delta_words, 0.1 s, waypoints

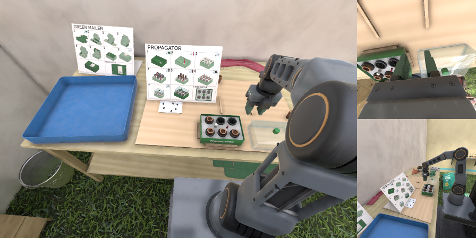R 298 460 381, 0 100 0, 100 0 -7, 36. Base. Camera 553, 0 81 59, 100 0 0

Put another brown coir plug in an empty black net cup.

R right 75 away 10 ccw 1
